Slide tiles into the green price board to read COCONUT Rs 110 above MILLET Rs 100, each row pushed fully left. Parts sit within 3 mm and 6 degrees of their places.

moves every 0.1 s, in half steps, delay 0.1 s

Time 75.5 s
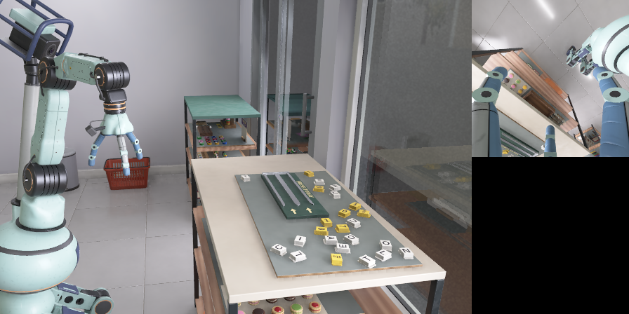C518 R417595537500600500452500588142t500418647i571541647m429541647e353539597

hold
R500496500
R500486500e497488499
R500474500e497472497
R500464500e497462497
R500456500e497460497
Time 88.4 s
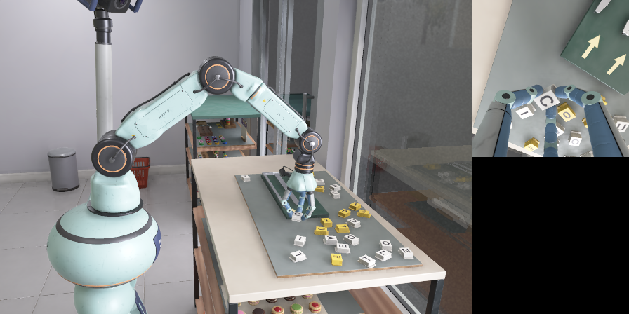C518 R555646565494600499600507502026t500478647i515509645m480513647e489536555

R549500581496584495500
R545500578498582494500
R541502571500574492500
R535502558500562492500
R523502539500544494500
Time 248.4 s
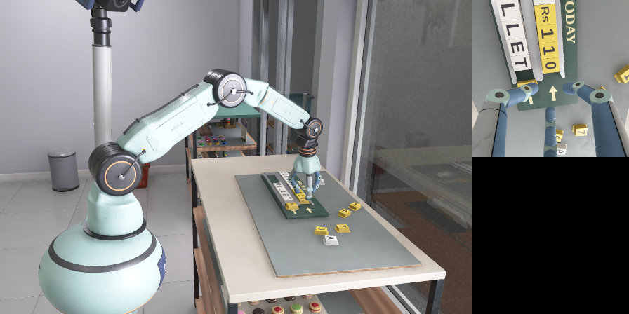C518 R568640594507599515581503441046t500469647i527516647m473516646e495544545

R573498504526586502500
R573502506528586504500
R573506506531584505500
R571512507533582506500
R571516505535580506500
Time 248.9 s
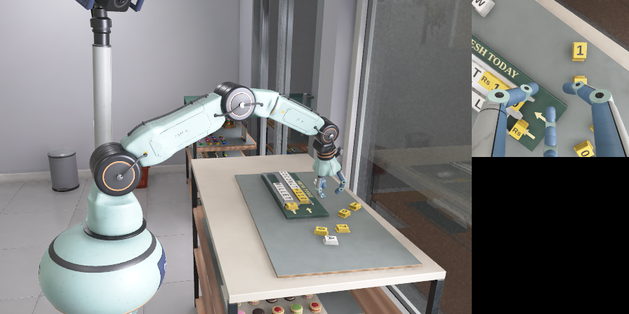C518 R588640596521593529514527405046t500469647i527516647m473516646e501554543

R571518505538580507500
R569520506540578508500
R561522506538566507500
R550518505531552505500
R530512503520534502500
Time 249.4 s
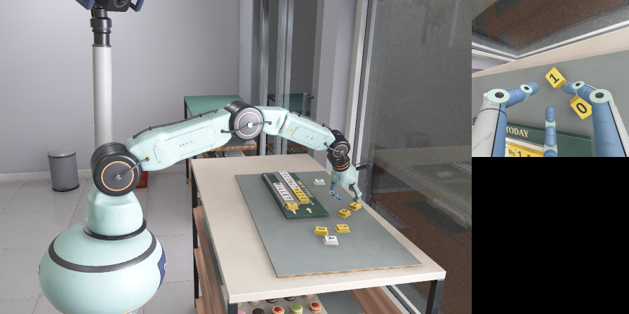C518 R607645598538584540450555433046t500469647i527516647m473516646e507568541

R513506502510516499500
R504502501504506499500
hold
hold
R504506505
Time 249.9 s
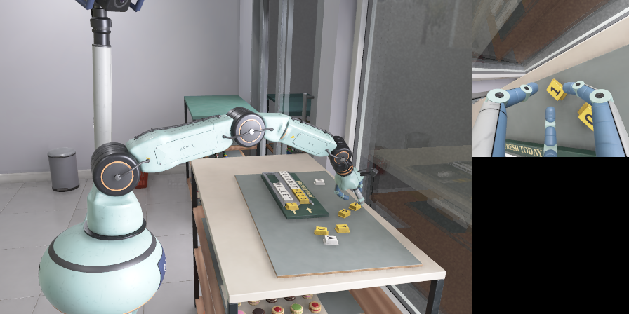C518 R610646598542581541442559443046t500469647i527516647m473516646e507569541

R507514508
R511524515
R515530520
R511528515
R504518507t500506500i495497500m505497500
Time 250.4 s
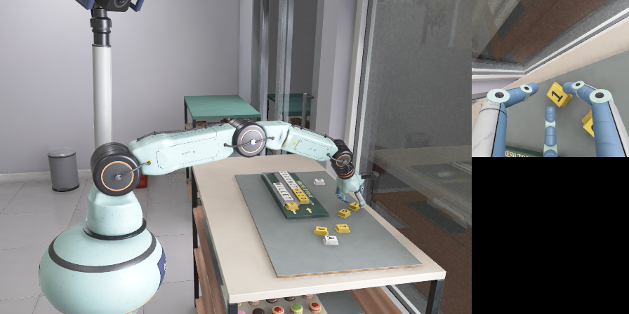C518 R612652602542581541442558443046t500469647i527516647m473516646e508582543

R503508501t500512500i490494500m510494500
R500506500t500512500i490494500m510494500
Rt500512500i490494500m510494500
Rt500500499i497499498m502499498
Rt500499499i495499497m505499497
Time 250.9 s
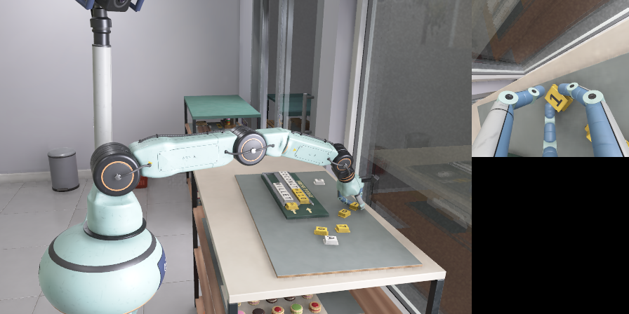C518 R613653602542581541442559443025t500484647i520510648m480510648e508583543

Rt500498498
Rt500500499
R500496500i495499498
R500490500
R500478500500498500500
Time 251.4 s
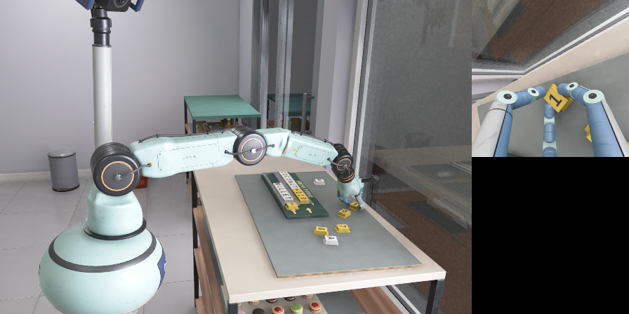C518 R613653602542581541442559443026t500482645i520510646m479510646e508583543

R500466500
R495468497489490499500
R486480496478478496500
R479490494464464492500
R474490491452452488500
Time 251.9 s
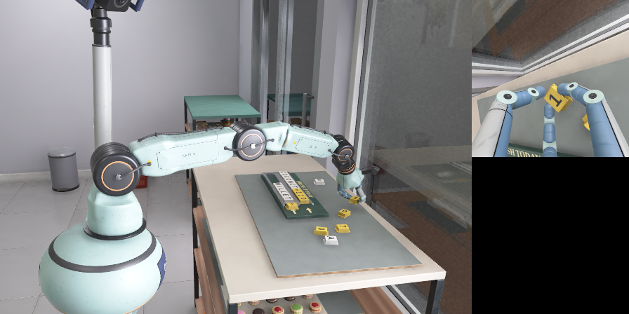C518 R611647602539585536451553430026t500482645i520509646m479510646e507579545

R472492492450442486500
R472492492450438488500
R472494490450436488500
R470494491450434488500
R468494491453432490500
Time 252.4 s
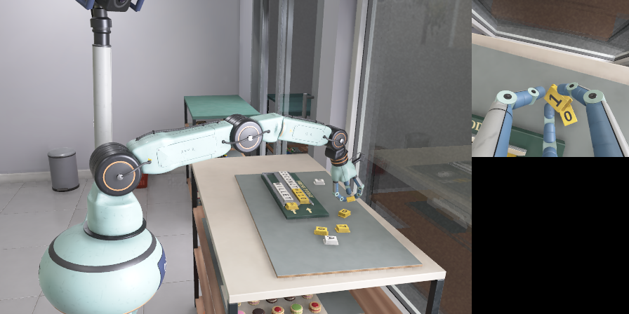C518 R603645598536592516507514401026t500482645i520509646m479510646e504572550

R470494491453430492500
R470494491453430492500
R469496489454428494500
R467496489455428495500
R469496489455428497500
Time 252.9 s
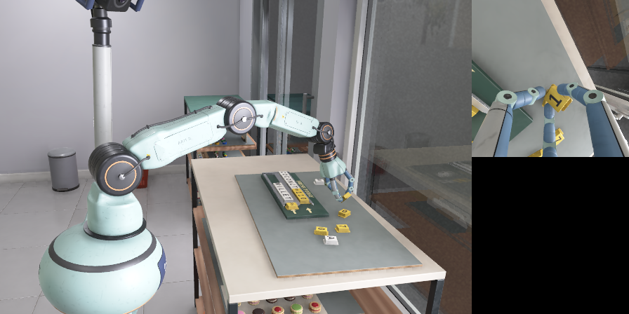C518 R595644595539592500567471431026t500482645i520509646m479510646e498559552

R470496491455428497500
R467498489455426497500
R469498489456426499500
R469498489454424502500
R469498489454424502500
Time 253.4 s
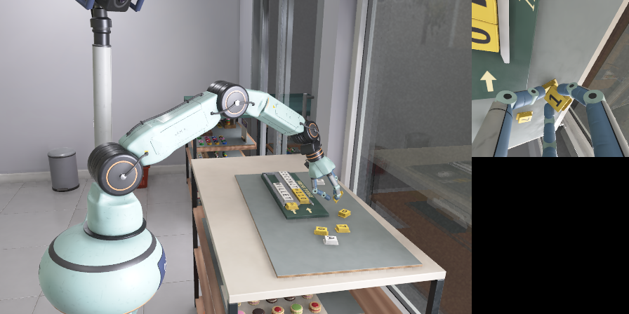C518 R587643592546589491589455506026t500482645i520509646m479510646e493548553

R469500489454426502500
R469500489456426501500
R469500489456426501500
R469500487454424502500
R469502489455426504500
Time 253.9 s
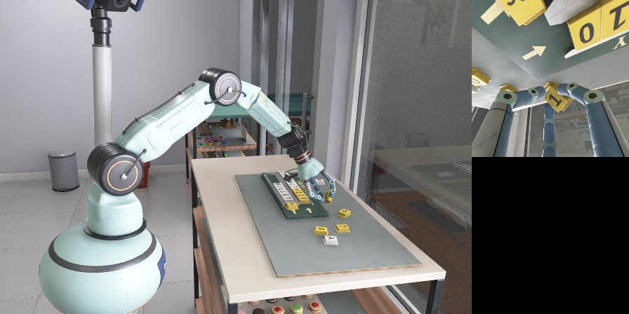C518 R578643588553584490556474578026t500482645i520509646m479510646e487539552

R469502489455426504500
R469502487454426502500
R469502487454426502500
R469502487454424502500
R471504486454424502500
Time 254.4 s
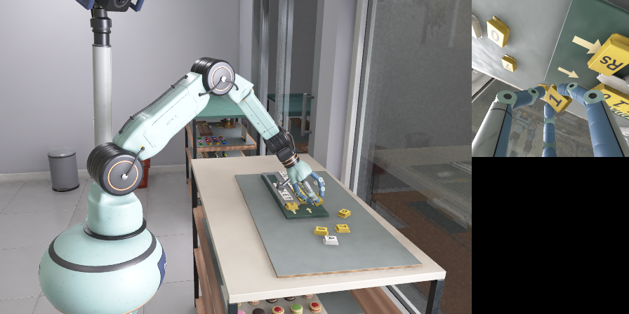C518 R570643585558581493488516598026t500482645i520509646m479510646e483532550

R471504488454426502500
R471504488454424502500
R471504486456424499500
R470506484456424499500
R471504486456424499500
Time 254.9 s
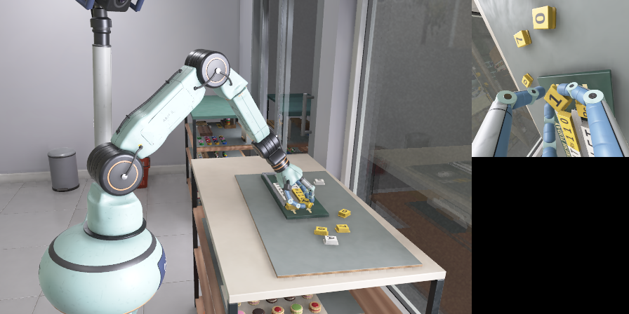C518 R562644582560580502430551550026t500482645i520509646m479510646e480526546

R474504489460430498500
R476504491464438499500
R483504493475456500500
R490502495487476500500
R497500497496492499500
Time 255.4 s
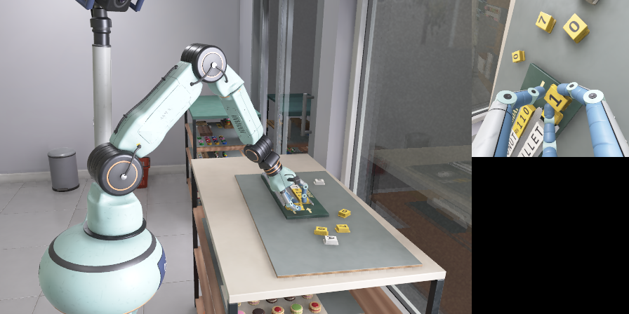C518 R556645579558581509420559489026t500482645i520509646m479510646e478524543

hold
R500500500500500500500
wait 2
R501506502500502500500
R501512504500504500500
R501518504500504500500
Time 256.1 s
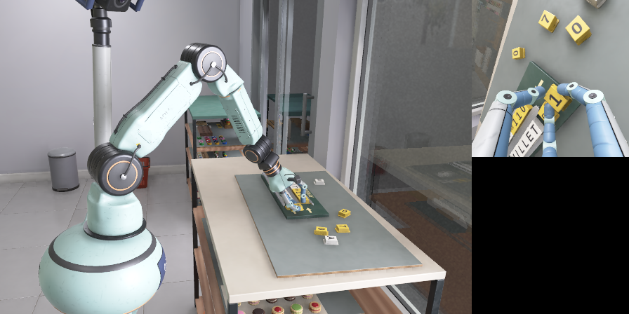C518 R555646579558581509420559488026t500482645i520509646m479510646e479524544

R501522504500504500500
R500518506
R498510513
R495506525
R494506535
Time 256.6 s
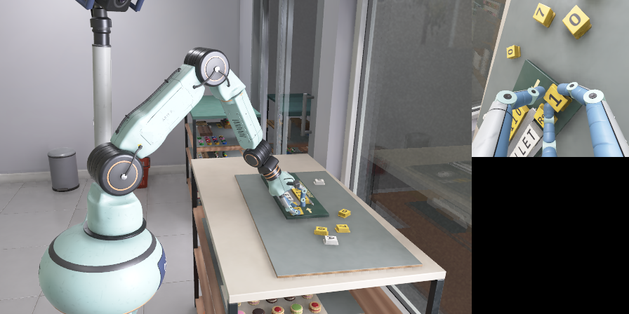C518 R555650581559581508420559490026t500482645i521509646m480508646e480527547

R494506540
R494506540
R495506537
R498506532m503502499
R498506520t500497501i496501499m500504500
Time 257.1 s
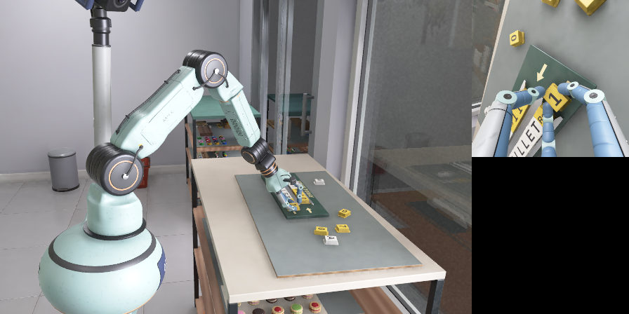C518 R554650591558581508420559490025t500482645i522510646m481505645e479529552

R500506508t500491502i501503500m494507502
Rt500488501i504505500m491509502
Rt500491501i504505500m490510503
Ri504504500m489511503
Ri502501500m489512503
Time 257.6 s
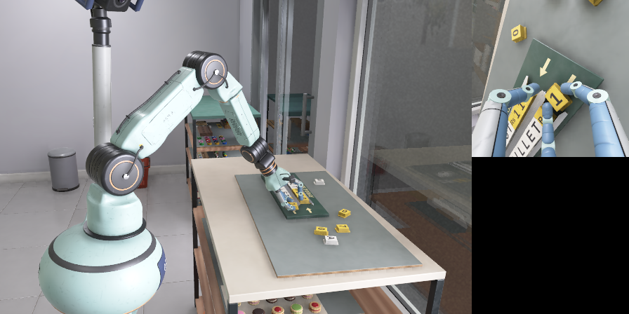C518 R553650593558581508420559490039t500470647i526515647m479506644e479530552

Rm489513503
Rm489513503
Rm491513503
Rm491514503
Rm491514503
Rm491515503
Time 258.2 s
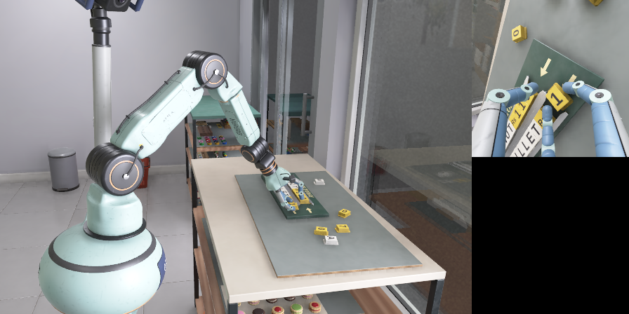C518 R554650593558581509420559491045t500470647i527515647m473510646e479529552

R499508503m491516503
R499502503m492517503
R497492503m492517503
R498478501m494517502
R501466497498506501500
R506466486500520500500m503496499
